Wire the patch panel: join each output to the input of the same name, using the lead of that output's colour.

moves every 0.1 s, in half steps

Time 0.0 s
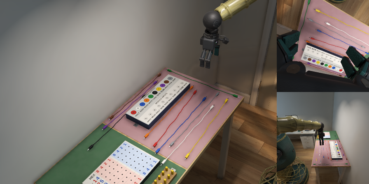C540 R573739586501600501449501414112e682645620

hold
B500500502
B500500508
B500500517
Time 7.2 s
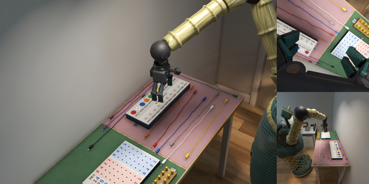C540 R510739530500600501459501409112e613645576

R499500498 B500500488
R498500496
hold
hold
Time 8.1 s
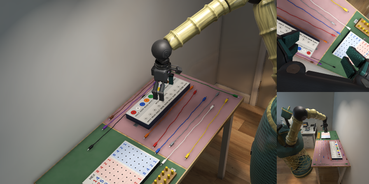C540 R511739532500600501459501409112e615645577

R500554491500458500460
R498574487500442500460e465542537
R494592483500430500460e451558546
R489600481498422501500e441564544
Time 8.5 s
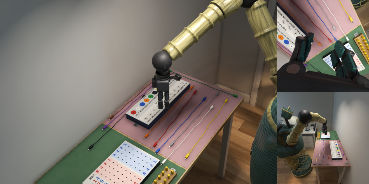C540 R510755529500600501500501400049e607654584

R481604480498416501500e436568538
R476604478498416501500e431572531
R473606477501418502500e426574522
R468602475501422502500e427572515
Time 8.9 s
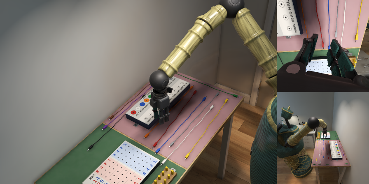C540 R506775525501600500552500415036e592669590

R471596476498434501500e433568508
R477588480498450501500e442560504
R485574487501468502500e456546501
R492558493501484502500
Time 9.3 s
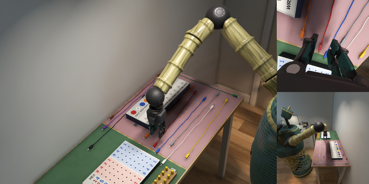C540 R501795521501600500584499446036e579682591

R496540497
R500524500
R500510500
R500502500
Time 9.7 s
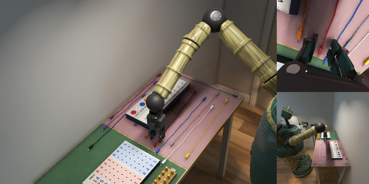C540 R500803520500600500586500449036e576684590

hold
hold
R501500497500502500484
R499504494500508500500
R498508492500510500500
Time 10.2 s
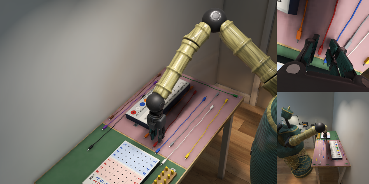C540 R500803520500600500585500447021e576684589

R500510496
R502510499
R500510500
R499512498
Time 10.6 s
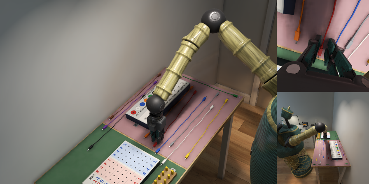C540 R500805519500600500583500445020e575685589

R499512498
R500510500
R500510500
R500512500
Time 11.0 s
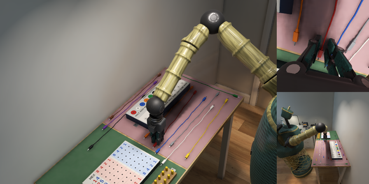C540 R500808519500600500583500445020e574685588

R500512500e495512504
R500512500
R500512500
R500500500
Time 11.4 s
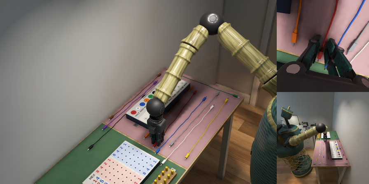C540 R500810519500600500583500445020e573687588

hold
hold
hold
hold
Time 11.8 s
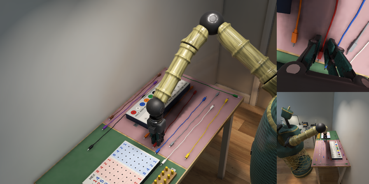C540 R500810519500600500583500445020e573687588

hold
R502500499500500500480
hold
hold
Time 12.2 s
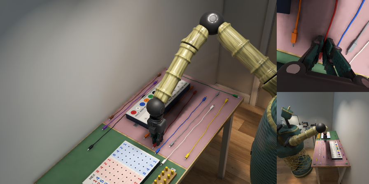C540 R500810519500600500584500445010e573687588

hold
hold
hold
R500488500
R498476501502500499500
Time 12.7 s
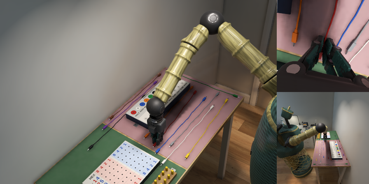C540 R500808519500600500583500445010e573686589

R499454503506496495500
R497438508514492491500e506468481
R497430521524488486500
R495434536534482479500
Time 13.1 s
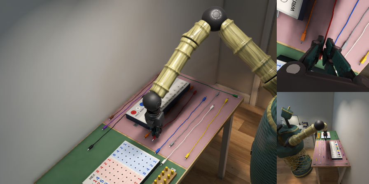C540 R500797522505599510586500449010e575679584

R493444546544478476500
R492458553552476475500e462458412
R495466554558474477500e458464405
R495468554558472478500e461466401
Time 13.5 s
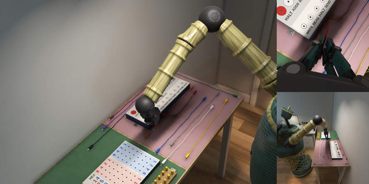C540 R498786534517585550595500468010e568670567

R496468551557472481500e466468399
R498472550559472485500e469472399
R500476547559474489500e470478401
R501478544560474491500e471482403
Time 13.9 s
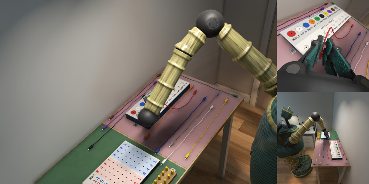C540 R497780544511555583599500487010e563664547

R505480542559474494500e473490402
R508484543558474496500e473498407
R509490542555474498500e471508416
R509498542549478501500
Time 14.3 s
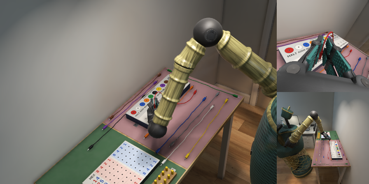C540 R499777553495517598600500505010e557664528

R507512546537482502500
R503522547525488501500
R500530547513494500500e475532503
R500532540e481530520
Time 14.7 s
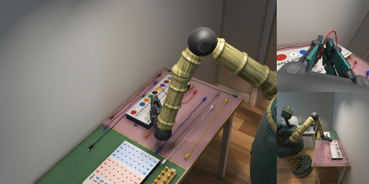C540 R499782563488501599599500512010e551670522

R499526530
R498518519
hold
hold
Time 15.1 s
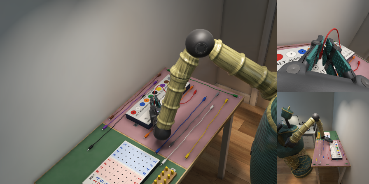C540 R499785566487501599599500513010e549673525

hold
R500510496
R500520491
R498524492
R498520496
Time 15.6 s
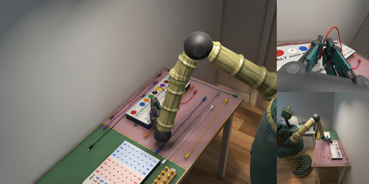C540 R498788565487501599599500513010e547676523

R500520500e488520508
R502524499
R500524500
R500520500
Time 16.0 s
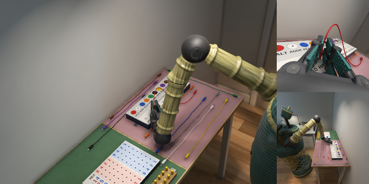C540 R499792565487501599599500513010e545679524

R500516500
hold
hold
R500504500
